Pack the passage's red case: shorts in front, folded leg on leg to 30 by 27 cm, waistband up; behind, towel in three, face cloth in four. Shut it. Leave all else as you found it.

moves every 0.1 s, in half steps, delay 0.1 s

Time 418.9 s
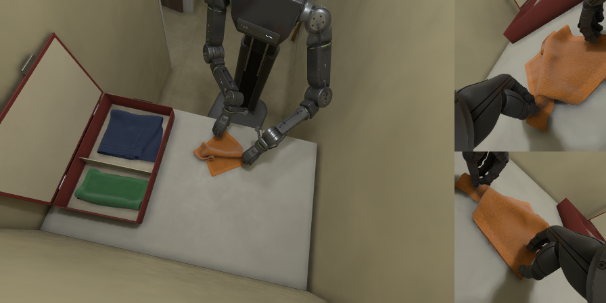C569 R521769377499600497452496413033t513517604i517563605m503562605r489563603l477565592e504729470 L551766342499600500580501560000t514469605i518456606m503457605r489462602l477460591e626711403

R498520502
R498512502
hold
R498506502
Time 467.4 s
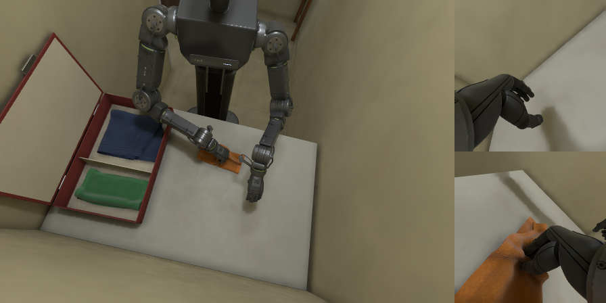C569 R521770345501600500596499471009t512522606i518544606m503544607r489540603l476541592e435717388 L550745295498598483510517598036t512485604i518436605m504436605r490436602l477434592e585720392

Rt505539482i497480490m501490494
R496506503t506541479i498478489m501488494
hold
hold
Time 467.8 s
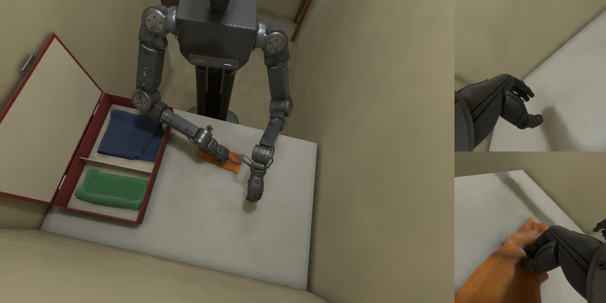C569 R521770345500600500596500470003t511528605i518543606m501544606r489540603l476540592e435717388 L550745295498598483510517598036t512485604i518436605m504436605r490436602l477434592e585720392

R498504502t506538479i497477488m503488494
hold
Rm502487493
R498506502
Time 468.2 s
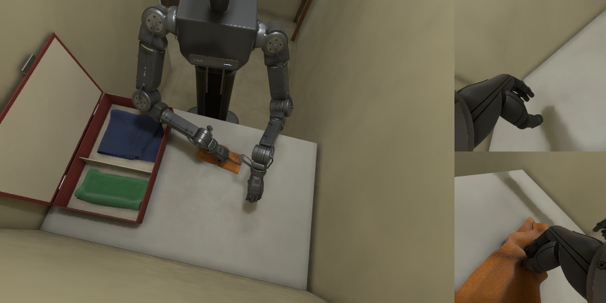C569 R521770345500600500596500470003t513528605i518543606m505544606r489539603l476540592e435717388 L550745295498598483510517598036t512485604i518436605m504436605r490436602l477434592e585720392

Rr501499499
hold
hold
R499504504
hold
hold
R498506502
hold
hold
R499504504
hold
hold
R498506502
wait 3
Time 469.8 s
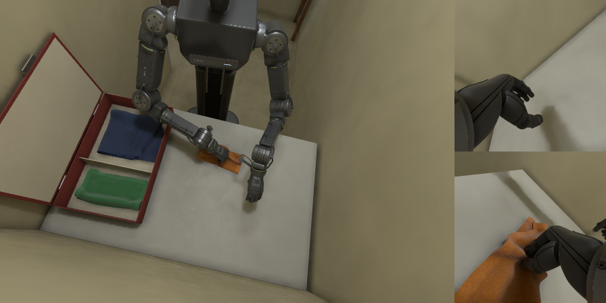C569 R521770345500600500596500470003t513528605i519543606m505544606r489539603l476540592e435717388 L550745295498598483510517598036t512485604i518436605m504436605r490436602l477434592e585720392

R499504504
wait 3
R498490502
R498478502
R498466502
R496456501t505538479
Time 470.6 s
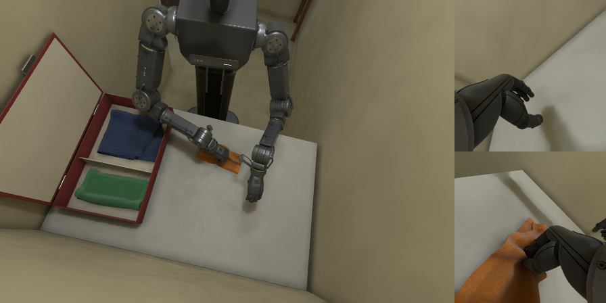C569 R521770345500600500596500470003t513528605i519543606m505544606r489539603l476540592e434717388 L550745295498598483510517598036t512485604i518436605m504436605r490436602l477434592e585720392

R496446501500502500500
R496440501
R494434501500504500500
R494432499500506498500
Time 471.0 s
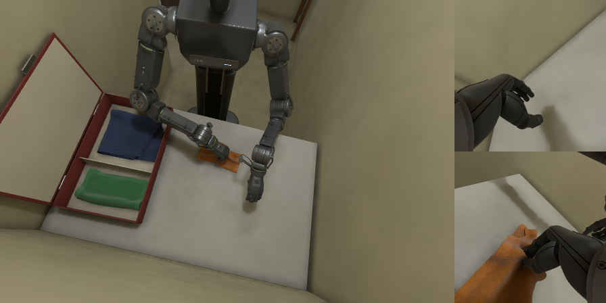C569 R520762345500600500595500470003t513528605i519543606m505545607r489539603l476540592e433716387 L550745295498598483510517598036t512485604i518436605m504436605r490436602l477434592e585720392

R489430498499508496500
R487430496497508494500
R484430493497508493500
R484432493497510493500
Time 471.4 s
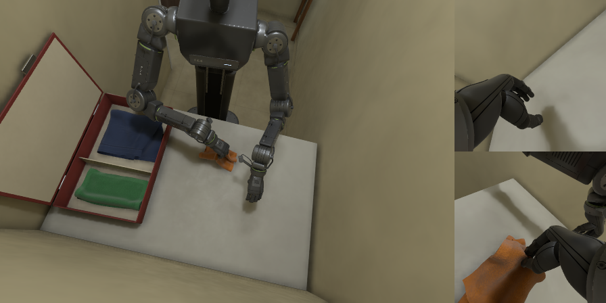C569 R519751345502600499594498466003t513528605i519543606m505545607r489539603l476540592e430714385 L550745295498598483510517598036t512485604i518436605m504436605r490436602l477434592e585720392

R482434491499510492500
R482438491499510494500
R482442489499508494500
R482446489497508494500
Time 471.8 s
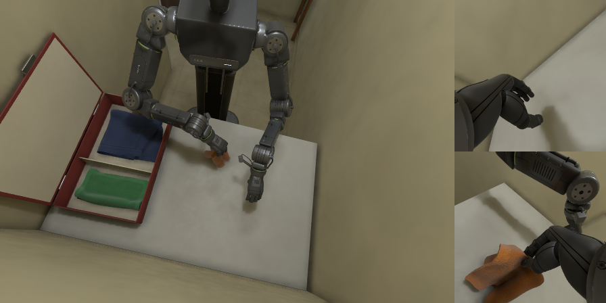C569 R517740343506600498592493461003t512528605i519543606m505545607r489539602l476540592e427712385 L550745295498598483510517598036t512485604i518436605m504436605r490436602l477434592e585720392

R482452491497506494500
R484458493497506496500
R489472496
hold
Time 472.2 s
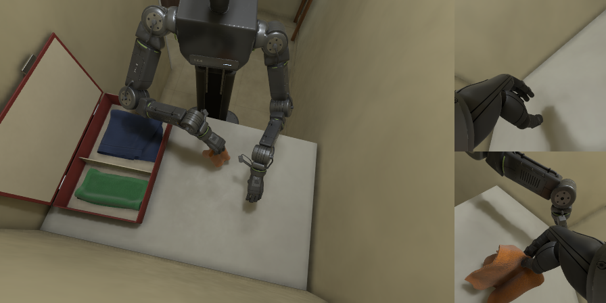C569 R514732341509600496590490458003t512528605i519543606m505545607r489539602l476540592e424710384 L550745295498598483510517598036t512485604i518436605m504436605r490436602l477434592e585720392

hold
hold
hold
hold
